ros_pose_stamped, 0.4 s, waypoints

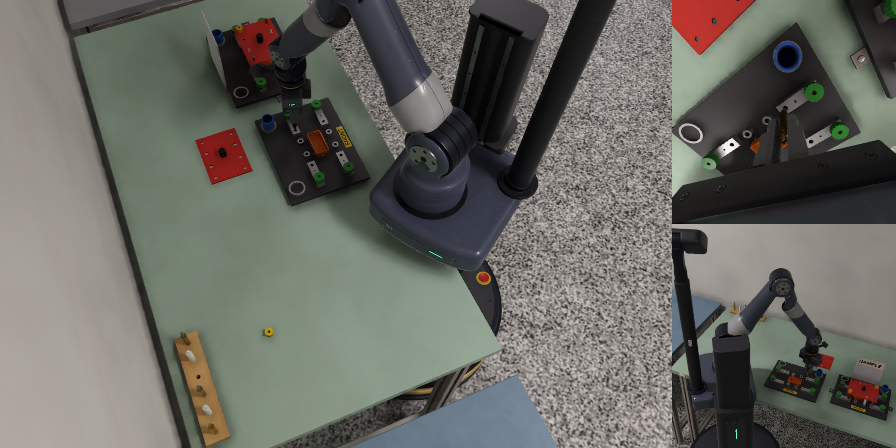R 25 -402 908, 1 -1 -100, -79 -61 0, 11. Base. Camera 800 259 2134, -41 -28 -87, -56 83 -1
pose: {position: {x: 0.0252, y: -0.4024, z: 0.9085}, orientation: {x: 0.896, y: -0.443, z: 0.005, w: 0.003}}
gripper: {position: 0.0109}
base: {forward: 0.0000, left: 0.0000, turn_left: 0.000}

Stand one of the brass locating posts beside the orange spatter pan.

pose: {position: {x: 0.0227, y: -0.4034, z: 0.9038}, orientation: {x: 0.896, y: -0.445, z: 0.003, w: 0.006}}
gripper: {position: 0.0072}
base: {forward: 0.0001, left: 0.0000, turn_left: 0.001}
